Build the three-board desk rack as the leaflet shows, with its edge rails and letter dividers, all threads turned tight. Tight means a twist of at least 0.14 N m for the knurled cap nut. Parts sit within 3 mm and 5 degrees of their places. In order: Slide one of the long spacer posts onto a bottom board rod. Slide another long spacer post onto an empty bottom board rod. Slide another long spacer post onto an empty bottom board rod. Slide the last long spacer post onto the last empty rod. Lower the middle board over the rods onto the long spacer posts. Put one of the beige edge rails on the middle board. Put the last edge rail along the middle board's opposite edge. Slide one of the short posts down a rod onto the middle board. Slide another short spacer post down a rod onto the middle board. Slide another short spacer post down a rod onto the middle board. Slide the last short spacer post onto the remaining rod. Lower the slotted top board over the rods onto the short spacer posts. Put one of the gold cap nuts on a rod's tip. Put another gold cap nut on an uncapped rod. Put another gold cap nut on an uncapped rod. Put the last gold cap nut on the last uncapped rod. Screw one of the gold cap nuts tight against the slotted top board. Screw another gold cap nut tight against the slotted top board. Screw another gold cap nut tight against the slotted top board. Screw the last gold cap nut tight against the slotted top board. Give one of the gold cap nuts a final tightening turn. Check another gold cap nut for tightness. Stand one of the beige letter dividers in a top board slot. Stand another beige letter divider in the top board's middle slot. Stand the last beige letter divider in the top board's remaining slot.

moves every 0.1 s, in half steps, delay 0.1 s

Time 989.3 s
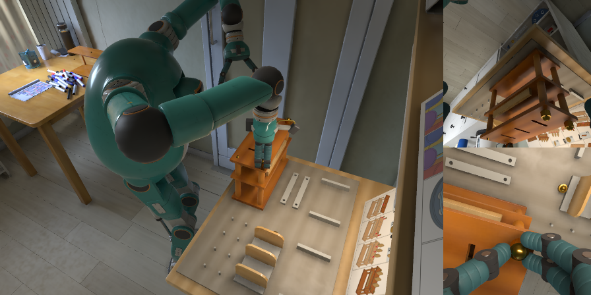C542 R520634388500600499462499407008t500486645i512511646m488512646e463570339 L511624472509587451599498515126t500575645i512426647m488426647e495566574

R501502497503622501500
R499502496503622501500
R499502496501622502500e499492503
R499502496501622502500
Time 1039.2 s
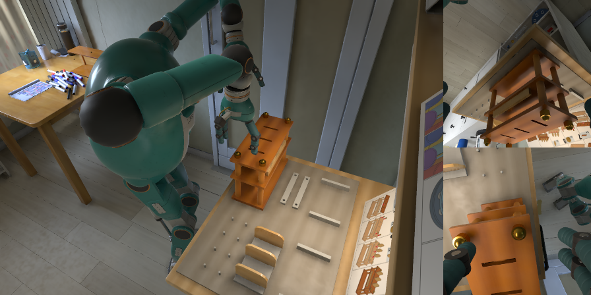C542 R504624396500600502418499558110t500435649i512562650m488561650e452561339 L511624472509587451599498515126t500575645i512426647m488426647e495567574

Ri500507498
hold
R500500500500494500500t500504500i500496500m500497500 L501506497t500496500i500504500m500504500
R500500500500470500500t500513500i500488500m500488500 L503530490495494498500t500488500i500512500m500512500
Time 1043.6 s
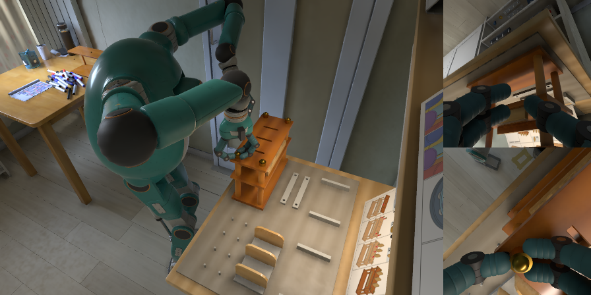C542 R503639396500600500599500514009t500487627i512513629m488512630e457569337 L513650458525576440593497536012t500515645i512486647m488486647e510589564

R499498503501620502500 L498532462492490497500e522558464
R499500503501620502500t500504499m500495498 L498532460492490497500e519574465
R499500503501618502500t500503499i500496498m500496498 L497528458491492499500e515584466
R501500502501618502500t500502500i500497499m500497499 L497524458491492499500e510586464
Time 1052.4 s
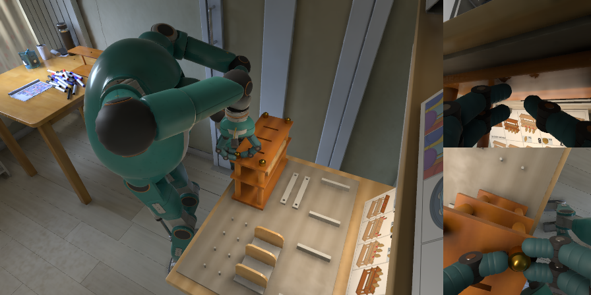C542 R504639396500600500405500531010t500485629i512512630m488512631e457565339 L515676417543561434584500555012t500515645i512487647m488486647e513633526

R501500497501620502500e497494499 Li500495502
R499498498501620504500
R499498498501620504500
R499500498501620502500e498494501
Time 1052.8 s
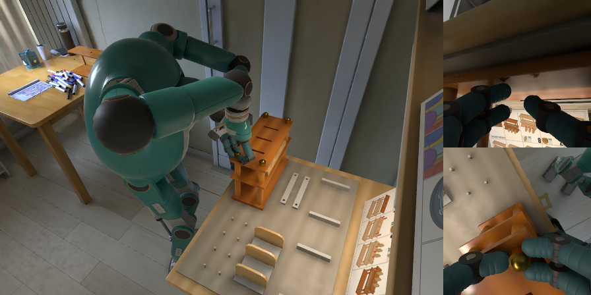C542 R503639396500600500464500593010t500485629i512512631m488512631e456565339 L516676417543561434584500555012t500515645i512486647m488486647e512633526

R499500498501622502500
R500498500501612502500
R500500500501572502500
Ri500498499
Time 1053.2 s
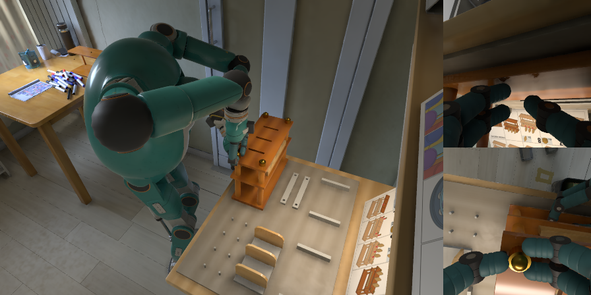C542 R503639396500600500537500593010t500485629i512512631m488512631e456564339 L516676417543561434584500555012t500515645i512486647m488486647e512632527

hold
hold
R500498500500494500500t500501500i500499500m500499500
R502498499500482500500t500499500i500499500m500499500
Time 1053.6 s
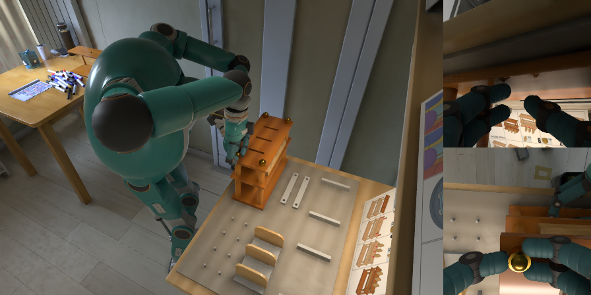C542 R503639396500600500537500593010t500485629i512512631m488512631e456564339 L516676417543561434584500555012t500515645i512486647m488486647e512632527

R502500499500446500500t500498500i500502500m500502500e499496498
R502500499499408498500t500497500i500503500m500503500
R502500499499390498500t500496500i500504500m500505500
R501500497499388498500t500496500i500506499m500506500 Li500496501
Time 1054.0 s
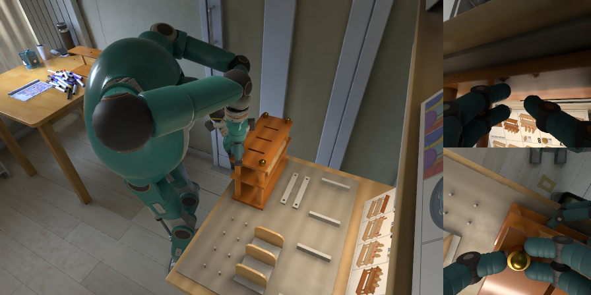C542 R503639396500600500480500598016t500482629i512515631m488515631e456564339 L516676417543561434584500555012t500515645i512486647m488486647e512632527

R502500499499388498500e501500497
R502500499499388498500i500503499
R501500502499386498500i500501500
R501500502499386498500
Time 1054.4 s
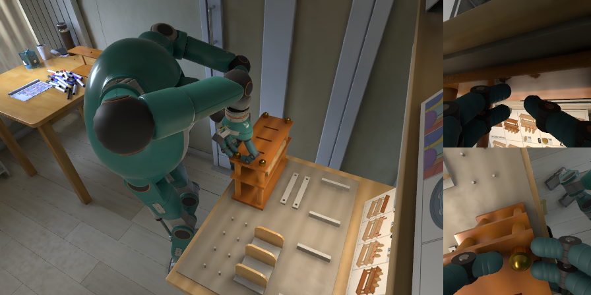C542 R503639396500600500414500552023t500479629i512520630m488519631e456565339 L516676417543561434584501555012t500515645i512486646m488486647e512633526

R501500502499386498500e504500499
R501500502499388498500
R501500502499388498500
R498500501499386498500e499498498
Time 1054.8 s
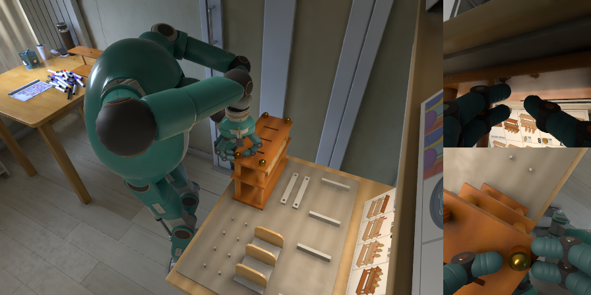C542 R504639396500600500404500471024t500479629i512520631m488519631e457566339 L516676417543561434584500555012t500515645i512486646m488486647e513633526

R498500501499388498500 Li500496502
R499500503499386498500
R498502501499386498500
R498500501499386498500 L500508500i500496502
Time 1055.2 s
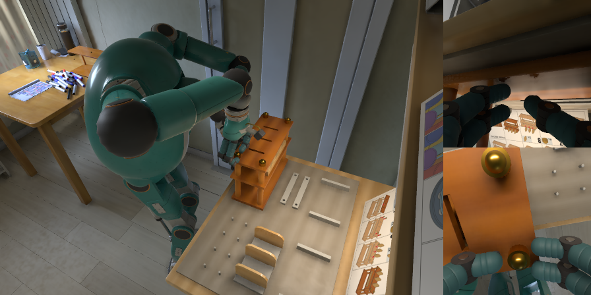C542 R503639397500600500458500409024t500479629i512520631m488519631e457567338 L516676417543561434584500555012t500515645i512486646m488486647e513633526

R497500499499386498500e500502500
R499500498499386498500
R499500498501386497500 Li500496503
R499502498499388498500
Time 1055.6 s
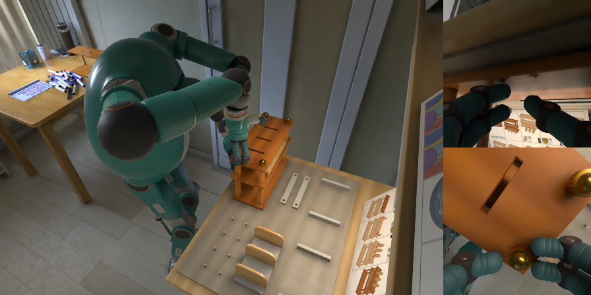C542 R503639397500600500539500408024t500479629i512520631m488519631e457568338 L516676417543561434584500555012t500515645i512486646m488486647e513633526

R499500498499388498500e497500497
R499500498499386498500 Li500495502
R501500497499386498500
R500502496499388498500
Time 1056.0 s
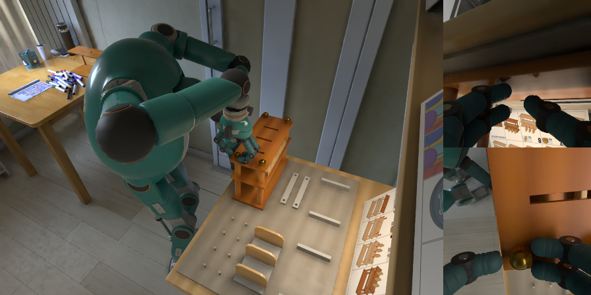C542 R502639396500600500595500467024t500479629i512520631m488519631e457569337 L515676417543561434584500555012t500515645i512486647m488486647e513633526

R500500496500388500500e497500497
R501500497499388498500
R502500499499386498500
R501500497499394498500
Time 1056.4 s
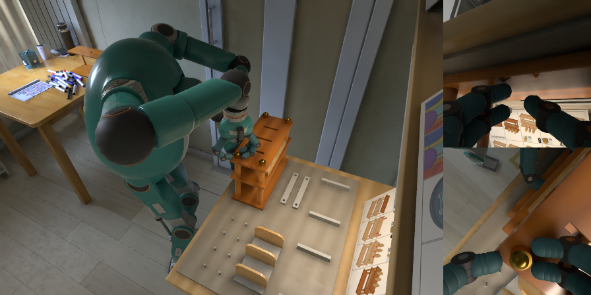C542 R502639396500600500588500548024t500479629i512520631m488519631e456570337 L516676417543561434584501555012t500515645i512486647m488486647e513633526

R501500497500434500500
R501500497500476500500 Li500495501
Li500494501
hold
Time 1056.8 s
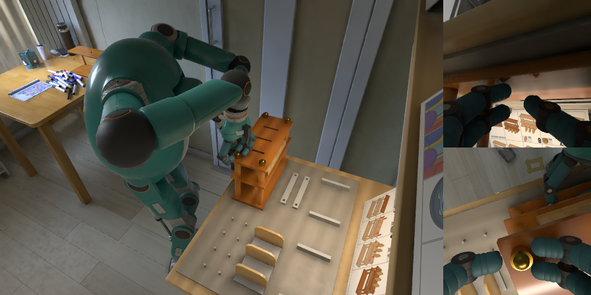C542 R503638395500600501570500572024t500479629i512520631m488519631e456570337 L516676417543561434584500555012t500515645i512486646m488486647e513633526

Rt500505500i500496500m500495499 Li500495502
R500502500500502500500i500495500m500494499
R502502499500504500500t500505501i500495500
R502502499500506500500t500503500i500495500m500496500
R500500500500510500500t500503500m500501500
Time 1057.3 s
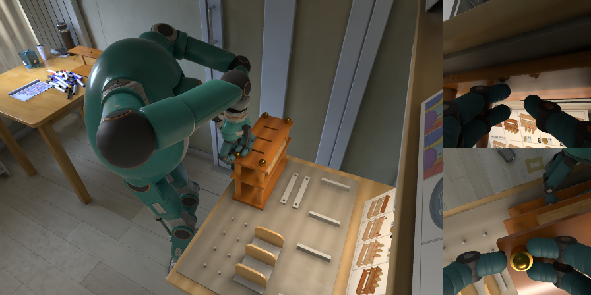C542 R503639396500600501571500570014t500484630i512515631m488515630e456570337 L516676417543561434584500555012t500515645i512485646m488486647e513633526

R500500500500516500500t500500499i500498499m500499499
R500500500500528500500t500503497i500496497m500496498e499490503 Li500496502
R500502500501562502500t500505496i500494496m500493497
R498500501501598502500t500502498i500497498m500497498
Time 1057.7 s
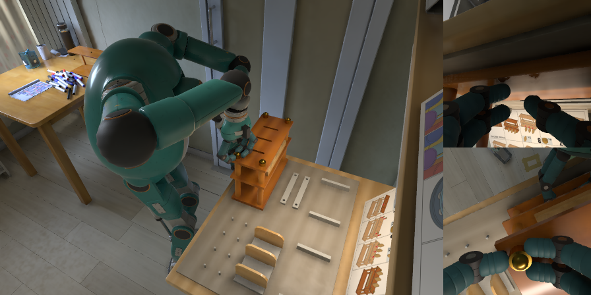C542 R503639396500600500583500557011t500485628i512514630m488514630e456569337 L516676417543561434584500555012t500515645i512486646m488486647e513633526

R498500501501616502500m500497499
R498500501501620502500
R498500501501622502500t500503498i500497498m500496498e501492504
R498500501501620504500i500496498
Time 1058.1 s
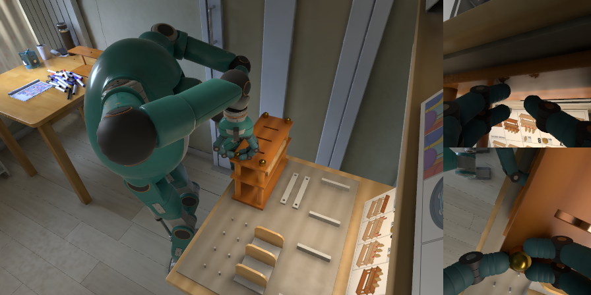C542 R503639396500600500597500476011t500485628i512513630m488513630e457569337 L516676417543561434584501555012t500515645i512486646m488486647e513633526

R500500500501620504500t500504498m500496498
R500500500501622502500t500505498i500494498m500494498
R501500502501622502500e501490504
R501500502501620502500
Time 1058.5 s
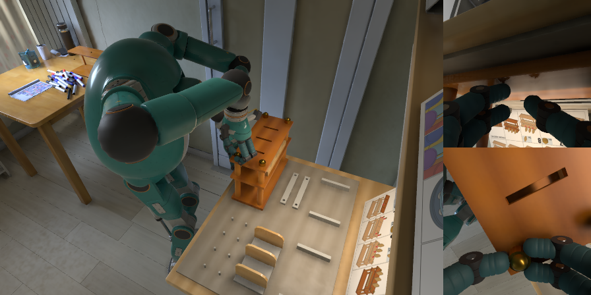C542 R503639396500600500543500410011t500485628i512513630m488513630e457568338 L516676417543561434584501555012t500515645i512486646m488486647e513633526

R501500502501622502500i500495498m500495498
R503500501501622502500t500504498
R502500499503620501500i500496498m500496498e499494503
R502500499503620501500t500503499 Li500496503
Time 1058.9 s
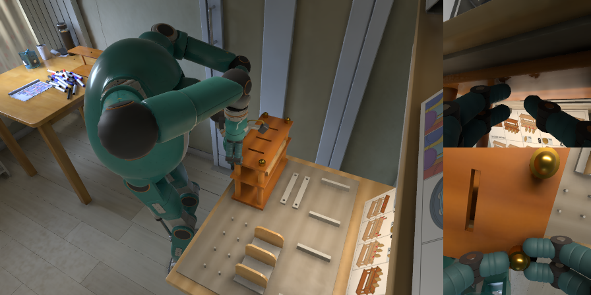C542 R503639397500600500457500410011t500485629i512513630m488513630e457567338 L516676417543561434584500555012t500515645i512486646m488486647e513633526

R502500499501620502500i500497498
R502500499501620502500
R502500499501620502500t500503499i500497499m500497499e501492502
R502500499501620502500 L502508499502498499500i500495502
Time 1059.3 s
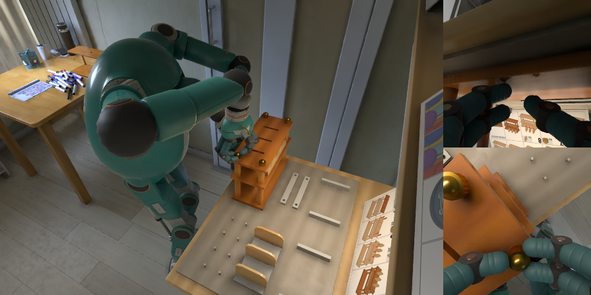C542 R503639396500600500403500476011t500485629i512513630m488513630e457566339 L515676417543561434584501555011t500515645i512487647m488486647e513633526

R502500499501622502500
R501500497501620502500t500502499e497494499
R501500497501622502500
R499500498501622502500i500498499 Li500495501
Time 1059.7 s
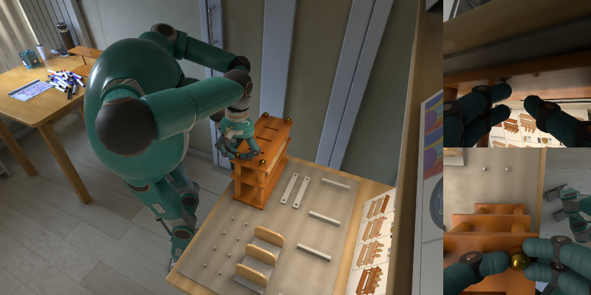C542 R503639396500600500420500560011t500485629i512513631m488513631e457565339 L515676417543561434583500555012t500515645i512486647m488486647e513633526

R499500498501622502500e498494501
R499500498501618502500m500498498 Li500495501
R499500498501620502500
R499500498501614502500t500501499e497494499 L500508500
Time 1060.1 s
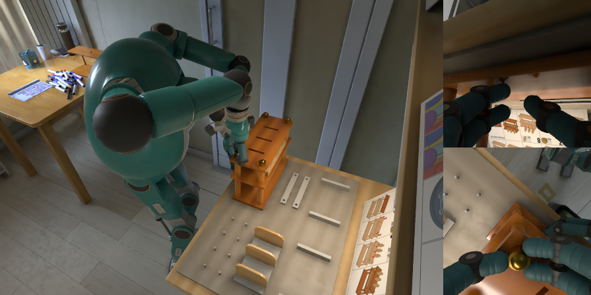C542 R503639396500600500497500600011t500485629i512513631m488513631e456564339 L516676417544561434583500555012t500515645i512485647m488486647e512633526

R499500498501572502500
R500500500500526500500t500502499m500497498
hold
Li500497502
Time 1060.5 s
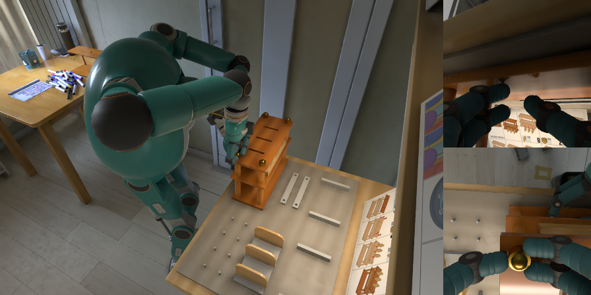C542 R503639396500600500539500592011t500485629i512513631m488513630e456563339 L516676417544561434583500555012t500515645i512485647m488486647e512632526

Rm500497499
R501500497500494500500t500501500i500499500m500499500
R501500497500482500500t500499500i500501500m500501500
R501500497500444500500t500497500i500502500m500502500
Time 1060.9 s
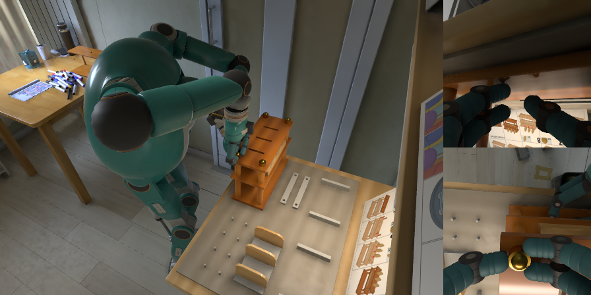C542 R503639396500600500533500594012t500485629i512514631m488513631e456564339 L516676417544561434583500555012t500515645i512486647m488486647e512632526

R502500499499404498500t500496500i500504500m500504500
R502500499499384498500t500495500i500504500m500505500e501500497
R502500499499380498500t500497500i500505499m500505500
R503500501499380498500i500503499
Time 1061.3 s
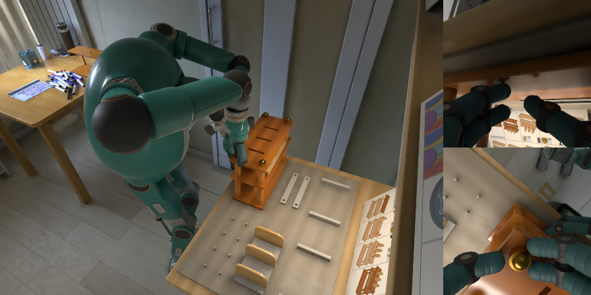C542 R503639395500600500457500590021t500480629i512518631m488518631e456564339 L516676417543561434583500555012t500515645i512486647m488486647e512633526

R503500501499382498500 Li500496501
R503500501499382498500e504500499
R501500502499382498500
R501500502499380498500
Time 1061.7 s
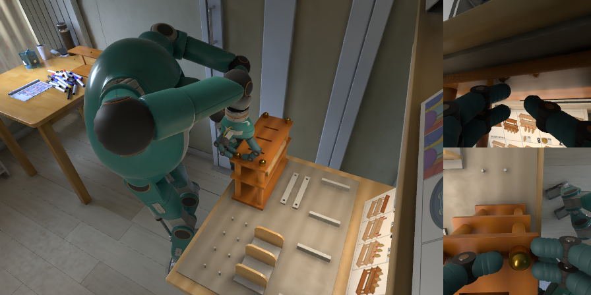C542 R503639396500600500403500525023t500479629i512520630m488520631e457565339 L516676417543561434583500555012t500515645i512486646m488486647e513633526

R501500502499380498500e501502497
R501502502499380498500 Li500497502
R499500503499380498500
R498500501499382498500e499502498
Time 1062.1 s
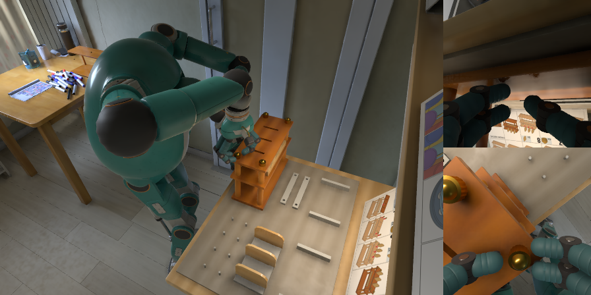C542 R503639396500600500420500441023t500479629i512520630m488520631e457567338 L516676417544561434583500555012t500515645i512486647m488486647e513633526

R498500501499382498500
R498500501499380498500
R497502499499380498500
R499500498499380498500e497500497 Li500497501
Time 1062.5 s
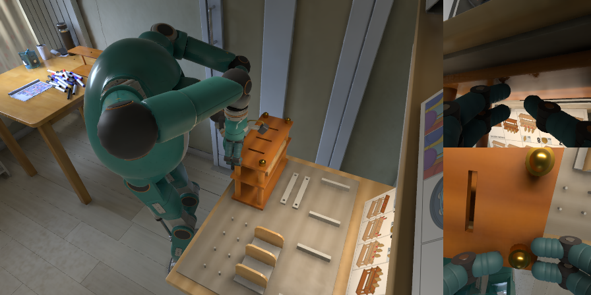C542 R503639397500600500495500400023t500479629i512520630m488520631e457568338 L516676417544561434583500555012t500515645i512486647m488486647e512633526

R499500498499382498500
R499500498499382498500
R499502496499380498500
R499500496499380498500e497502499
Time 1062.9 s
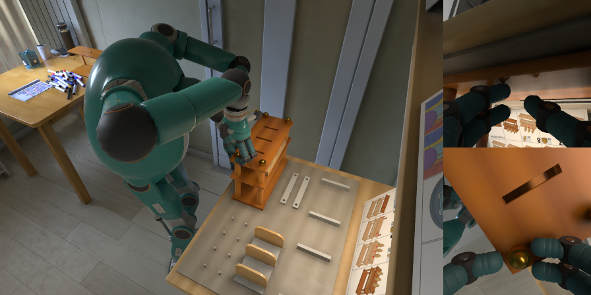C542 R502639396500600500574500432023t500479629i512520630m488520631e457569337 L516676417544561434583500555012t500515645i512486646m488486647e513633526

R499500498499382498500
R499500498499380498500 Li500498502
R501502497500388500500
R501500497500428500500
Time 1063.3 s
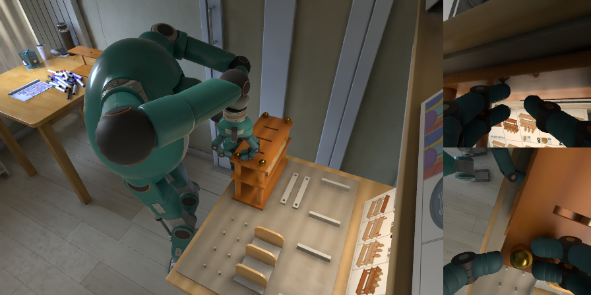C542 R502639396500600500599500511023t500479629i512520630m488520631e456570337 L516676417544561434583500555012t500515645i512486647m488486647e513633526

R502500499500474500500
hold
Li500497501
Rt500505500i500496500m500496500
R500502500500502500500t500506500i500495500m500495500
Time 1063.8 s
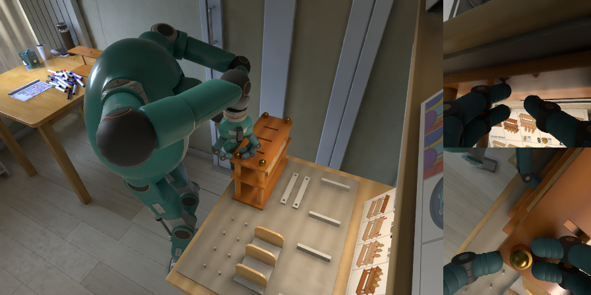C542 R502639396500600500597500523023t500480629i512520630m488520631e456570337 L515676417543561434583500555012t500515645i512486647m488486647e513633526

R500502500500504500500m500495500
R500502500500506500500t500503500i500495500m500495500
R500500500500510500500t500500499i500499499m500498499e499492503
R500500500500516500500t500503498i500496498m500496498
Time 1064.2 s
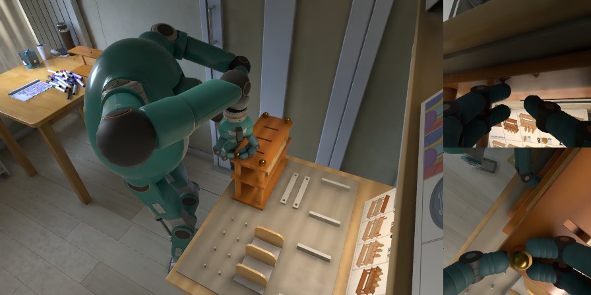C542 R502639396500600500598500519012t500485629i512515630m488514631e456569337 L516676417544561434583500555012t500515645i512486647m488486647e512633526

R500500500500528500500t500506496i500495497m500495497
R500500500501562502500t500505497
R501500502501596502500t500506497i500494497m500494497
R501500502501612502500t500505498i500494498
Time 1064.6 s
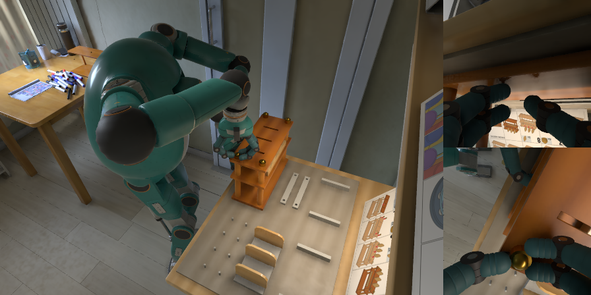C542 R502639396500600500599500485011t500486628i512514630m488514630e457569337 L516676417544561434583500555012t500515645i512486647m488486647e512633526

R501500502501616502500t500506497m500493497e501492502
R501500502501616502500t500507497i500493497
R501500502501616502500t500506497
R501500502501618502500i500494497e500494500
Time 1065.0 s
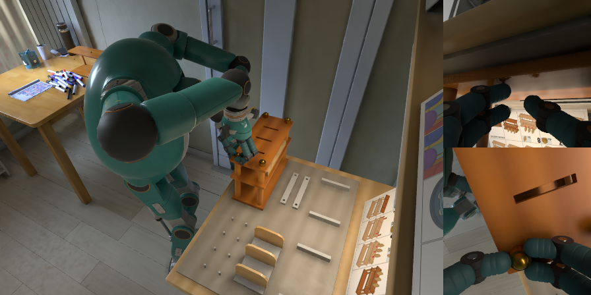C542 R503639397500600500554500416010t500486628i512514630m488514630e457568338 L516676417543561434583500555012t500515645i512486647m488486647e513633526

R501500502501618502500t500505498i500494498m500494498
R502500499501618502500i500495498
R502500499503618501500t500504498m500495497e499494503
R502502499503618501500m500496497
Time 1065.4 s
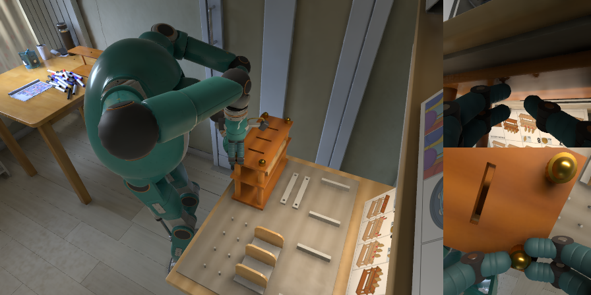C542 R503639397500600500470500404010t500486629i512514630m488513631e457567338 L516676417543561434583500555012t500515645i512486647m488486647e513633526

R502500499501616502500t500504498i500496498m500496498
R502500499501618502500t500503498e501494502
R502500499501618502500
R502500499501618502500i500497499
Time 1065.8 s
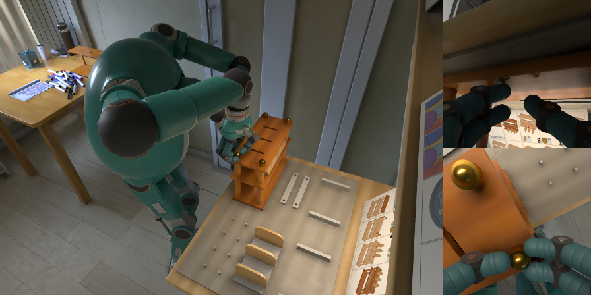C542 R503639396500600500408500461011t500486629i512514630m488513631e457566339 L516676417543561434583500555012t500515645i512486647m488486647e513633526

R501500497501616502500e497494499
R501500497501616502500
R500500500501618502500
R499500498501618502500e498494501
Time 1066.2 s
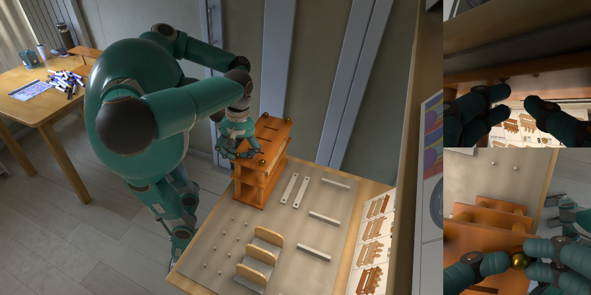C542 R503639396499600500410500544010t500486629i512513630m488513631e457565339 L516676417544561434583500555012t500515645i512486647m488486647e513633526

R499500498501618502500
R500500500501620502500m500496498
R500500500500618500500i500499500e498494501
R502500499500618500500t500503499i500501500
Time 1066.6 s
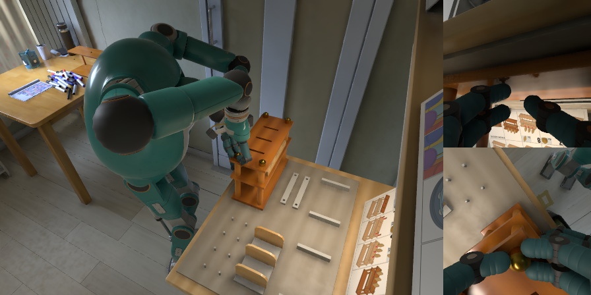C542 R503639396499600500476500597010t500486628i512510629m488515631e456564339 L516676417544561434583500555012t500515645i512486647m488486647e512633526

R503500501501610502500i500503501m500495497
R502502499501572502500i500501501m500494497
hold
R504500499
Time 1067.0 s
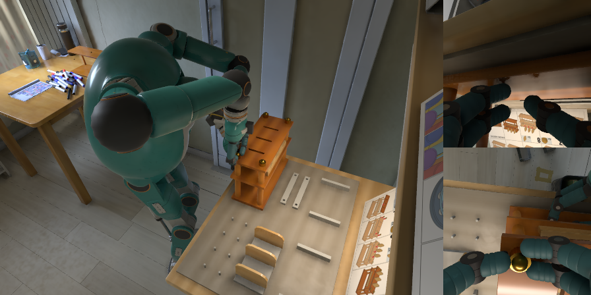C542 R502639396500600500538500592010t500486629i512511629m488515631e456564339 L516676417544561434583500555012t500515645i512486647m488486647e512633526

R504500499500500500500
Rt500502499m500496498
R504500499500498500500t500501499i500501500m500498499
R504500499500494500500t500499500m500501500
R504502499499484498500t500498500i500502500m500502500
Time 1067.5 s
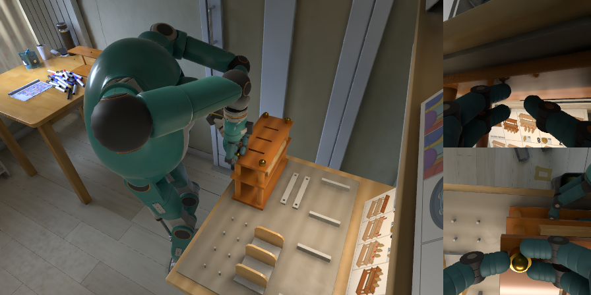C542 R502639396500600500537500593011t500485629i512511630m488515631e456564339 L516676417544561434583500555012t500515645i512486647m488486647e512633526

R504500499499470498500t500496500i500504500m500504500e500496500
R506500498499436498500t500495500i500505500m500505500
R506500498499402498500i500508501m500503500
R502502499500388500500i500508501m500501499e504502499
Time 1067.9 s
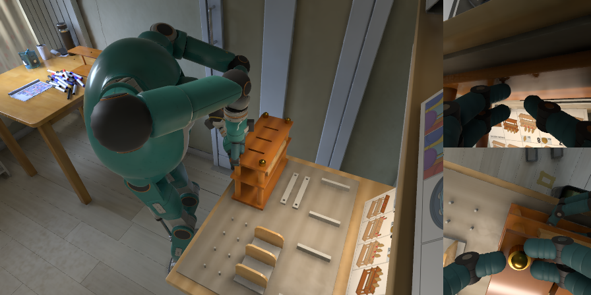C542 R503639396500600500494500600020t500481629i512516630m488520631e456564339 L516676417544561434583500555012t500515645i512486647m488486647e512632526

R502500499499384498500t500499501i500505501
R503500501499384498500i500501501
R503500501499384498500
R503500501499384498500e504500499
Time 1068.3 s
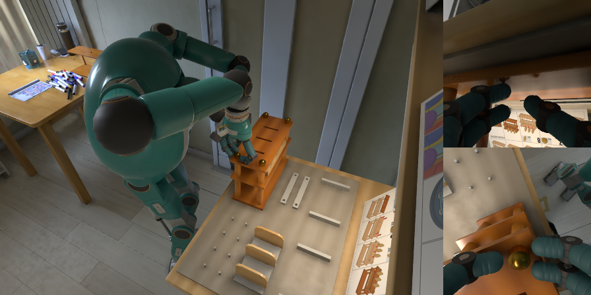C542 R503639396500600500420500560023t500480630i512520631m488519630e456565339 L516676417544561434583500555012t500515645i512486647m488486647e512633526

R501500502499384498500
R501500502499382498500
R501500502499384498500
R498502501499384498500e503498501
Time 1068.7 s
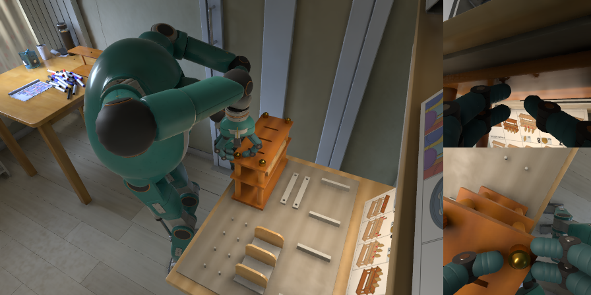C542 R504639396500600500402500479023t500480630i512519631m488519630e457566338 L516676417544561434583500555012t500515645i512486647m488486647e513633526

R498502501499392498500
R501500502499432498500
hold
R500500500500496500500
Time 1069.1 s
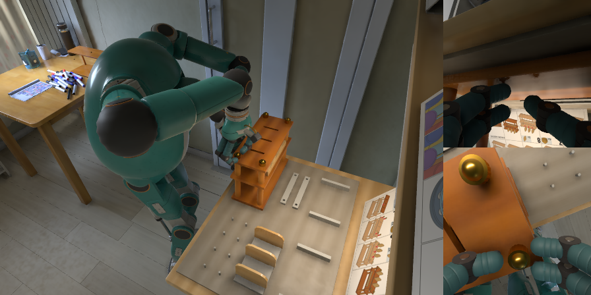C542 R503639397500600500425500434023t500480630i512519631m488519630e457566339 L516676417544561434583500555012t500515645i512486647m488486647e513633526

hold
hold
R501502502500502500500t500505500i500495500m500496500
R500502504m500495500
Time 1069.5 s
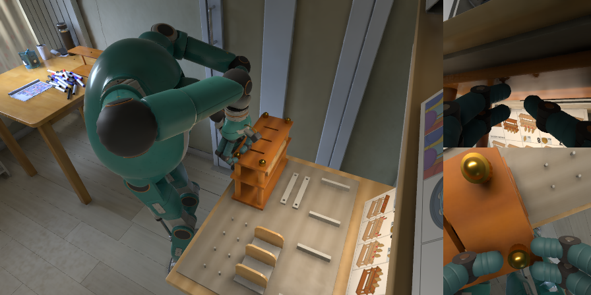C542 R503639397500600500425500434021t500480630i512519631m488519630e457566339 L516676417544561434583500555012t500515645i512486647m488486647e513633526

R500502504500504500500t500505500i500495500
R501500502500506500500t500503500m500495500
R501500502500508500500t500503500i500499499m500495500
R503500501500516500500t500498499i500499499m500501500
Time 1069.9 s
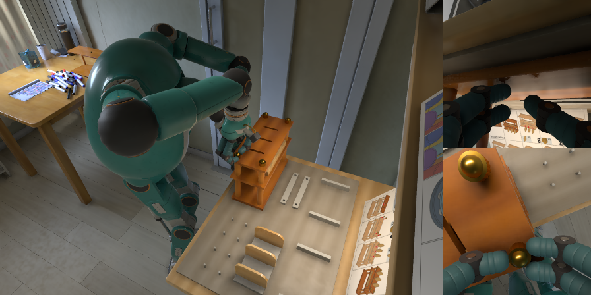C542 R503639397500600500423500437012t500485630i512516631m488513631e458566339 L516676417544561434583500555012t500515645i512486646m488486647e513633526

R503500501501544502500t500504497i500494497m500497498
R503500501501574502500t500509493i500489494m500493495
R503500501500586500500t500511493i500488494m500491495
R504500500500588500500t500510493i500487493e498492501
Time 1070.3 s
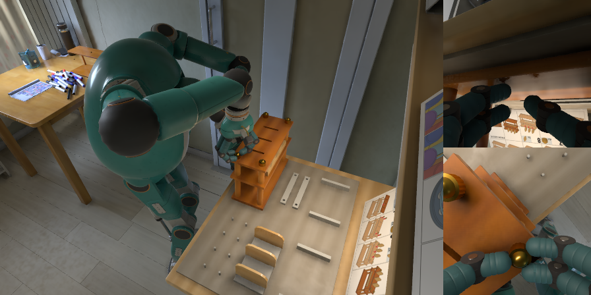C542 R503639397500600500403500477009t500487628i512516631m488510628e458566339 L516676417543561434583500555012t500515645i512486646m488486647e513633526

R504500499503590501500t500511493i500486492
R502500499503592501500
R502500499501592502500t500513493i500484492m500493498
R502500499501586502500t500512493m500494498e501492502
